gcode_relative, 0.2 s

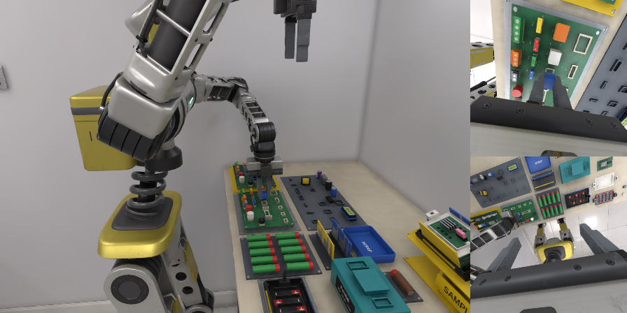R 339 -37 497, 0 0 -100, 0 -100 0, 110. L 305 199 54, 0 0 -100, 100 5 0, 17. Base. Camera 197 -693 523, 2 94 -35, 100 -3 -3

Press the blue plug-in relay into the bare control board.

T2 G91 G1 X-0.1 Y-0.1 Z-1.7 A0.0 B0.0 C0.0 S0.0
